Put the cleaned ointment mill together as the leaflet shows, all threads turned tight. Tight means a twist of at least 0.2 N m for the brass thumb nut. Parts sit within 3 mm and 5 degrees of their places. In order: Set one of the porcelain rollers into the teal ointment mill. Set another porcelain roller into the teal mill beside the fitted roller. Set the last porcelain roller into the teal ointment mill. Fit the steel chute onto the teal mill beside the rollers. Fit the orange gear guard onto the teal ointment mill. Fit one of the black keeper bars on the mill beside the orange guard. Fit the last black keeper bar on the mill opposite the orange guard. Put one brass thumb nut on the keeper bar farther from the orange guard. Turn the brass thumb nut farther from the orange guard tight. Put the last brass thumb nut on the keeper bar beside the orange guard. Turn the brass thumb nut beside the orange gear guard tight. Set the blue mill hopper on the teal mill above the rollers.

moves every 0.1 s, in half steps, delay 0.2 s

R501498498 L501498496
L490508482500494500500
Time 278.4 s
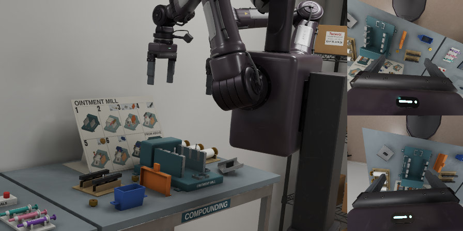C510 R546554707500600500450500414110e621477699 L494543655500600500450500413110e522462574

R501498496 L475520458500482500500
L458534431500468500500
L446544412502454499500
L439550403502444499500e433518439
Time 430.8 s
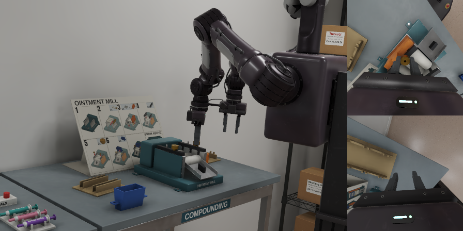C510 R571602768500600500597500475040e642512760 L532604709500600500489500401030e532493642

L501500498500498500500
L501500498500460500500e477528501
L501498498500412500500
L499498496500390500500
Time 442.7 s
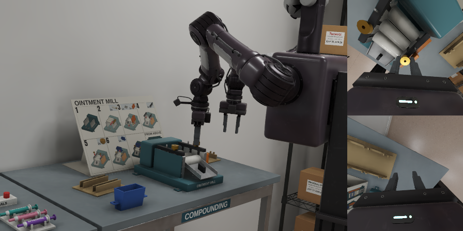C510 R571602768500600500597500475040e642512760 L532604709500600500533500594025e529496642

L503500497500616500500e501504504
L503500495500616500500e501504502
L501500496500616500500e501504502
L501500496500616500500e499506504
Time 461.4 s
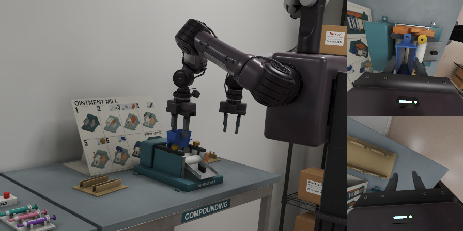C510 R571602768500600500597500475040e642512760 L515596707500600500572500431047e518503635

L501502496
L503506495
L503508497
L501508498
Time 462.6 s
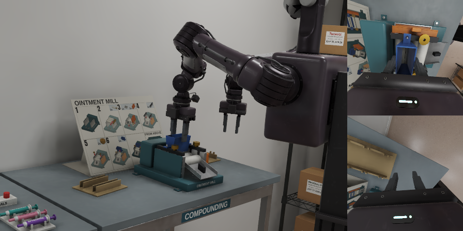C510 R571602768500600500597500475040e642512760 L514601707499600501572501431047e517505635

L501498498500500500500
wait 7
L501498498500500500521
hold
hold
hold
hold
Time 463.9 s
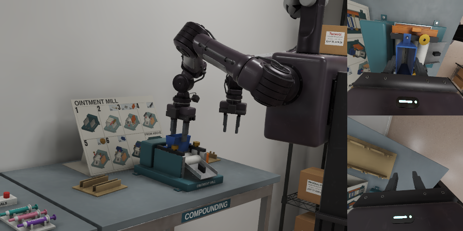C510 R571602768500600500597500475040e642512760 L514601707499600500572501430056e518505635

hold
L500496494
L501478496502500499500
L503456495
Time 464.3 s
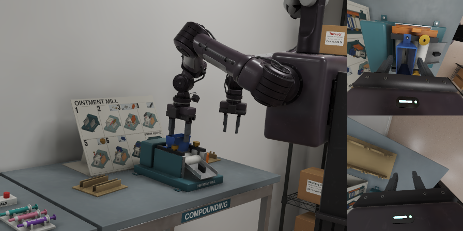C510 R571602768500600500597500475040e642512760 L514601707499600500572501430068e517504635

L503438476
L504430453
L501438422
L501452401498500499500
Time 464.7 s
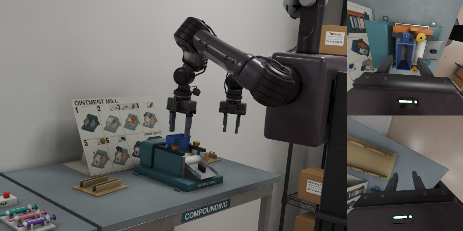C510 R571602768500600500597500475040e642512760 L515590704499600501572501430068e516497628

L503466401
L503476413e491476430
L503484434e505472446
L505490455e507480467
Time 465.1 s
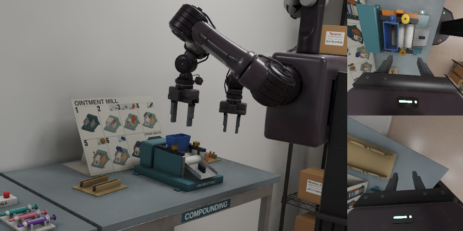C510 R571601768500600500597500476040e642512760 L515580684500600501572501430068e512491609

L503496476
hold
hold
hold
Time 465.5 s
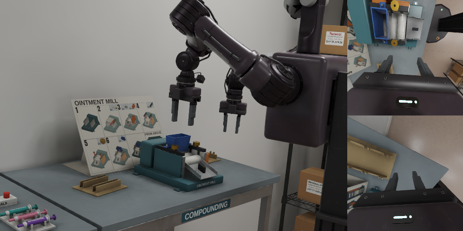C510 R571602768500600500597500475040e642512760 L516579676500600500572500430068e513488603

L501498496
hold
L503498495
L500498494
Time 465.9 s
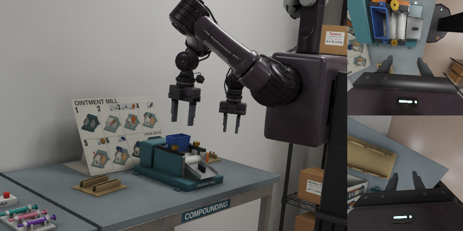C510 R571602768500600500597500475040e642512760 L515579676500600500572500430068e513488603

L500498494
hold
hold
hold
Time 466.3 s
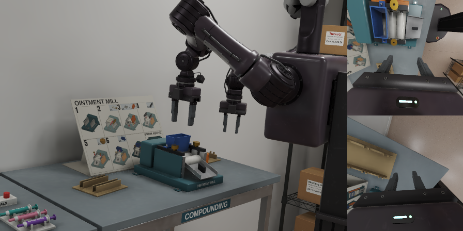C510 R571602768500600500597500475040e642512760 L516579676500600500572500430068e513488603

hold
hold
hold
hold
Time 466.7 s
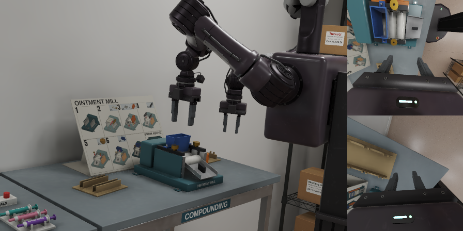C510 R571602768500600500597500475040e642512760 L516578676500600500572500430068e513488603

hold
hold
hold
hold
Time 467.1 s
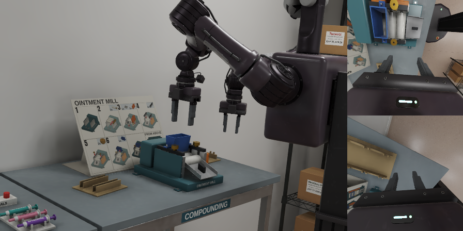C510 R571602768500600500597500475040e642512760 L516578676500600500572500430068e513488603

done
